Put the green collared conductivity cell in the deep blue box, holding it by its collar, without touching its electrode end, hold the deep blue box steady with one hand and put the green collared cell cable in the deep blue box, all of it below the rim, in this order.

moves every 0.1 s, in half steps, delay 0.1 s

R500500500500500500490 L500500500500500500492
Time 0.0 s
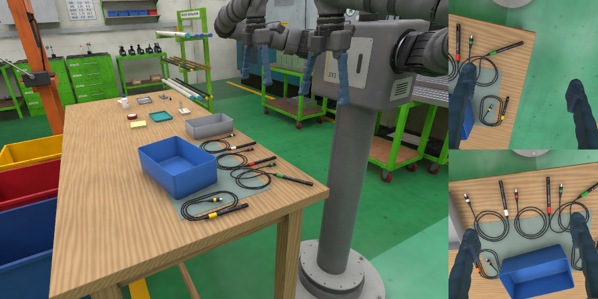C526 R523554499500600500547500412124e499509577 L560555435500600500548500412124e616506376

R505514487500508500500 L503502486500490500500
R510534467500520500478 L507508465500476500484
R517556446500532500500 L512512443500464500500
R519568433500540500488 L514514433500458500490
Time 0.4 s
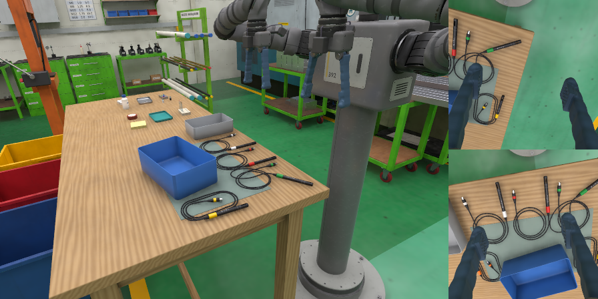C526 R524559495500600500539500408102e498512572 L561556430500600500558500418108e620508374

R522576426500544500500 L515514431500456500500
R522578423500546500487 L515514431500454500492
R522580423497548501500 L515514431500454500500
R523578424497548501488e502568422 L513514430498454499492
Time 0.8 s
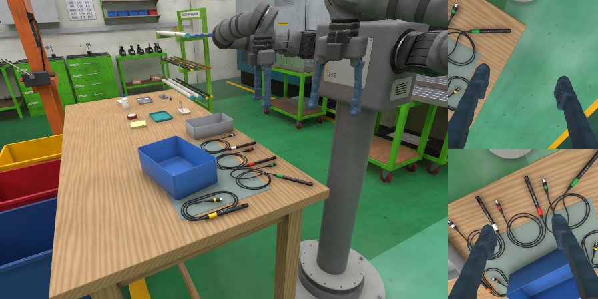C526 R528572482500600501512501401078e496521557 L563558419500600501578501437092e630511371

R523578424497548501500e506570424 L513514432498456499500
R523578424497546501487e511568422 L515514431498456499492
R522578423497546501500e515566427 L515514431500456500500
R523578424497546501488e520566427 L515512431500454500491
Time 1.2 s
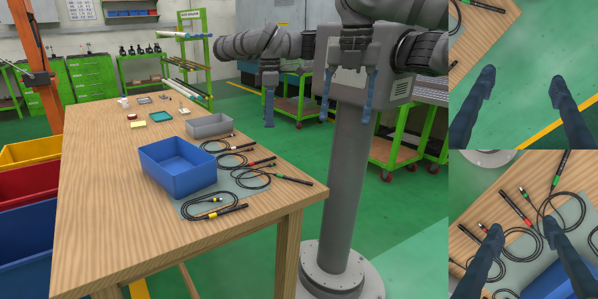C526 R531586469500600500484500401054e498533544 L566561407500600500592500460076e638514369

R522578423500546500500 L513514430500454500500
R522580423500546500491 L513514430498454499493
R521574430497544501500 L514514433497456501500
R519564438497538501500 L513512437497458501500
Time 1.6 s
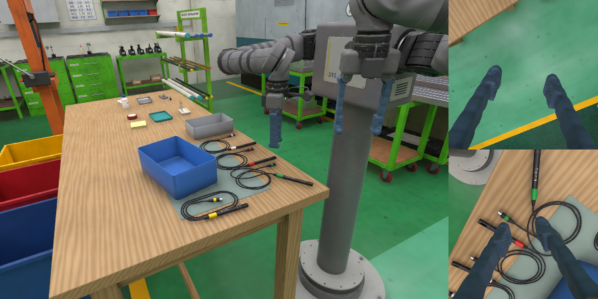C526 R535599455500600501458501409034e503543531 L568563395500600500599500486060e645517368

R513546457497528501500 L512510450500468500500
R508524475 L507506470500480500500
hold
hold
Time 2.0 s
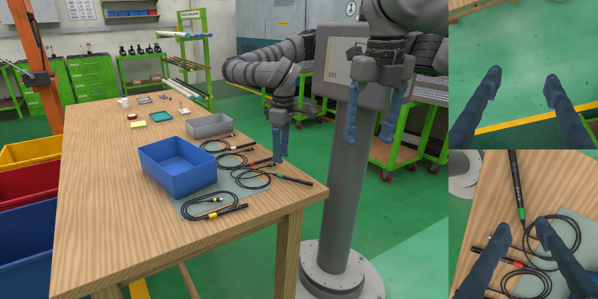C526 R537605450500600500447500415034e505548527 L570564388500600501600500501060e648518368

hold
R501526503500500500497
R502552505500502500494e505540507
R503570506
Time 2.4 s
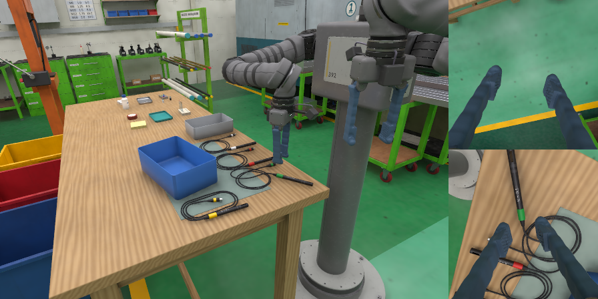C526 R537608450500600500446500416034e506550527 L570564388500600500600500501060e648518368

R502568505
R503556504
R501546503
R500536500
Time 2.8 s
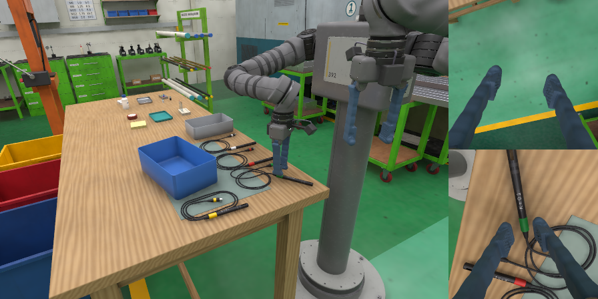C526 R537619451500600500446500416028e507557528 L570564388500600500600500501060e648518368

R500532500
R500522500
hold
hold
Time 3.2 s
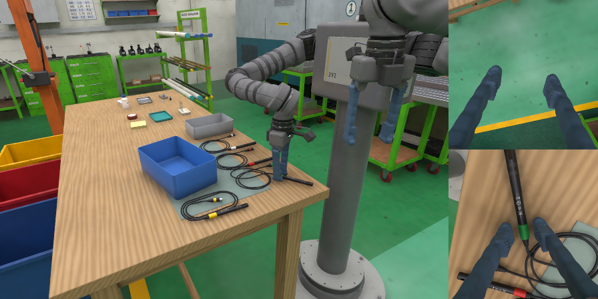C526 R537623451500600500446500416028e507559529 L570564388500600500600500501060e648518368

R502504501500500500472
hold
hold
R500504500
hold
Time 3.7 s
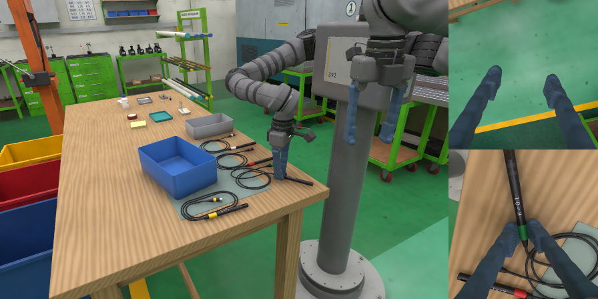C526 R538623451500600500446500416012e507559529 L570564388500600500600500501060e648518368

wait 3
R495470497500504500500 L496502498500486500500
R488438492500508500500 L492502494500470500500
R472406481500522500500 L488502492500458500500
R455394470500534500500 L489502490500454500500
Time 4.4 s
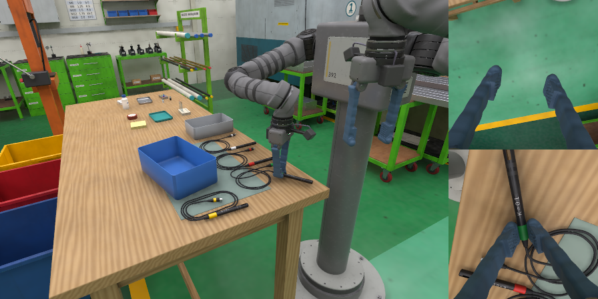C526 R537619450500600500444500417012e507557529 L569564388500600500600500508060e648519368

R443390462500542500500 L489502490500454500500
R436390458500546500500 L489502490500454500500
R432398462500546500500 L489502490500454500500
R428408465500546500500 L489504490500454500500
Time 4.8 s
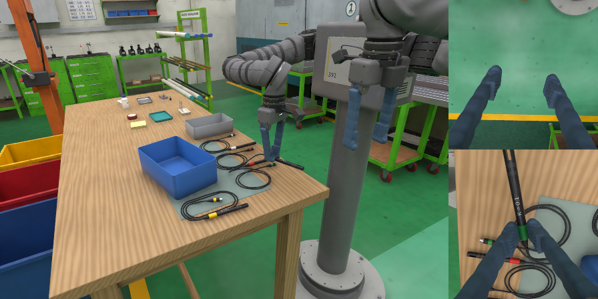C526 R527598444500600500425500434012e506541524 L567565386500600500592500538060e646520368

R434432475500546500500e506460485 L489504490500454500500
R444454482499546502500e504478488 L489502490500456500500
R456472489499546502500 L489502490498456499500
R463480492499546502500 L489502490498454499500
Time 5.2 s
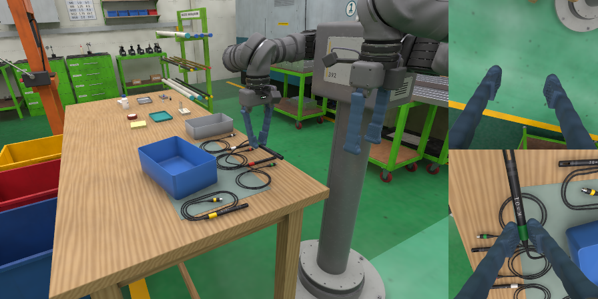C526 R516587440501600500410500457012e507536521 L565565384500600500579500562060e644520368

R464486495499546502500 L490504493500454500500
R464488495500546500500 L490504493500454500500
R463490497500546500500e501484498 L490502493500454500500
R462490496500546500500 L488502492499454502500
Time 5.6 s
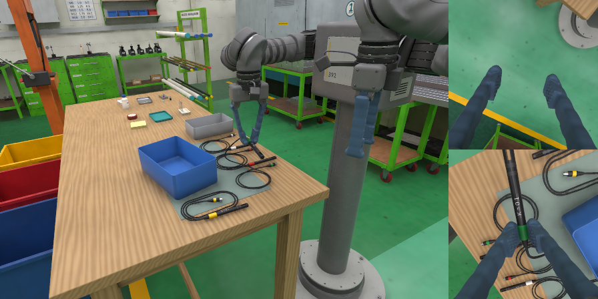C526 R510584439500600500401500484012e507534521 L563566383500600500559500581060e642521368

R461492498499546502500 L489502494499454502500
R461494498499546502500 L490504497500456500500
R460496499499546502500 L490504497500456500500
R460498499500546500500e502488496 L488504496500456500500
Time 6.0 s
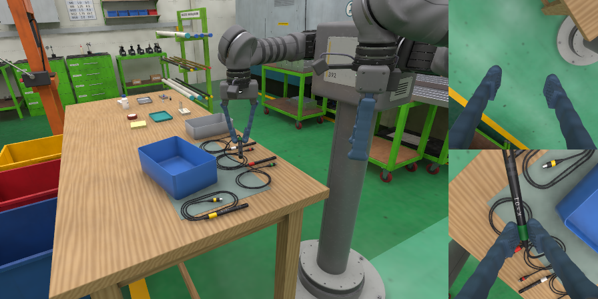C526 R503583438500600500401500512012e507533520 L562566382500600500534500594060e641523368

R459498501500546500500 L488504496500454500500
R459498501500546500500 L485504499500454500497
R461498502499546502500 L477508506500454500500
R460498504499546502500 L467512512500454500495
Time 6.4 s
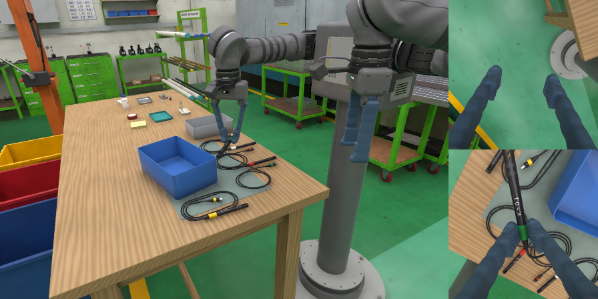C526 R496583438500600500408500538012e507531520 L559567382500600500507500600060e638524368

R461498505499546502500 L460516520500454500500
R461500507500546500500 L458516528500454500500
R460500508500546500500 L460518533500456500497
R457500509498546499500 L459518535500456500495
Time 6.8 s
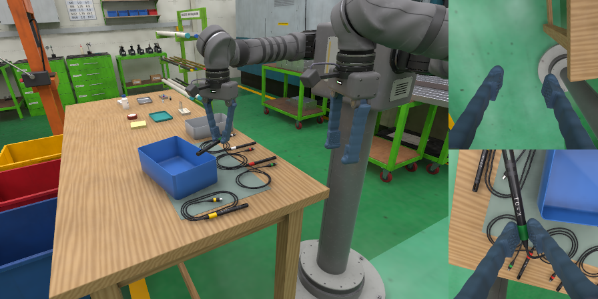C526 R489582439500600500422500562012e507532520 L553570385500600500480500598053e630526368

R456502511496546500500e494496511 L457518534500454500500
R455502513496546500500e492494516 L459516535500454500500
R453502516495546502500 L459516535500454500500
R453502516494546499500 L459518535499454502495
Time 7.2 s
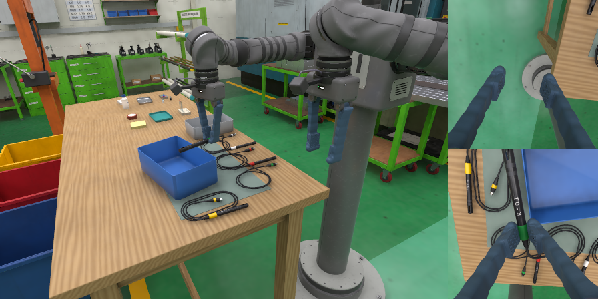C526 R481583441500600498442501581012e506531522 L546573391500600500454500589050e622529370

R454504519494546499500 L458518537500454500500
R456506520494544499500 L457518534500454500500
R454508524496544500500 L459516535500454500500
R456508524496546500500 L459516535500456500495
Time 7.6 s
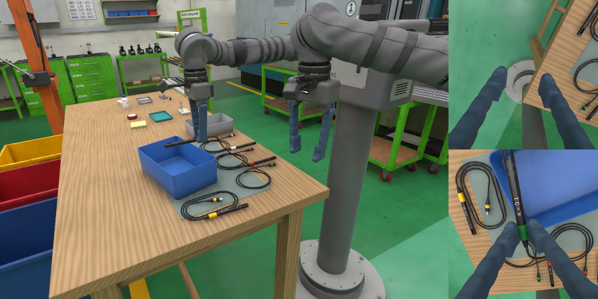C526 R474583445499600495466505594012e505533525 L539576397500600500431500573045e614533373

R456508524494546499500 L458516537500456500500
R456506524494546499500 L457518534500454500500e454512519
R456506524494546499500e491500522 L458518537500454500500e456506520
R457506523496546500500e492494520 L459518535499454502496e459502519
